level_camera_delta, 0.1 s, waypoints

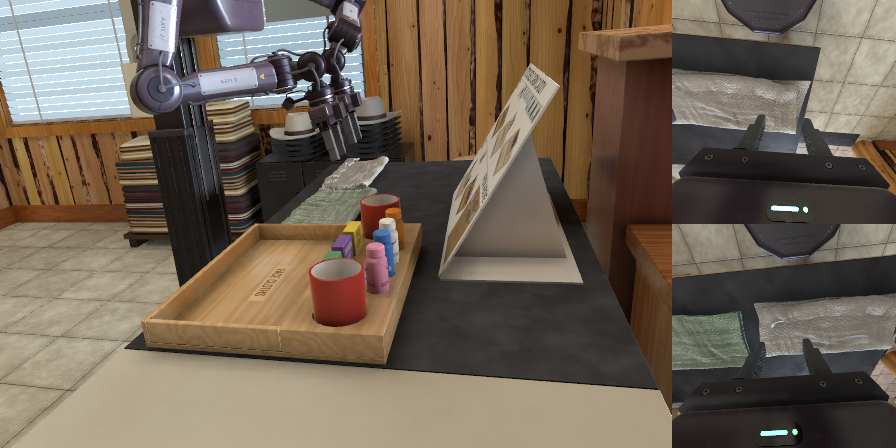R -20 257 1274, 20 98 -5, 26 0 97, 52. L 28 256 1461, 21 98 -6, 26 0 96, 53. Base. Camera 341, -3 33 95, 100 9 0

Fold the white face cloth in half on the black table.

R502498501501500504500 L502498498501500504500 B500500500
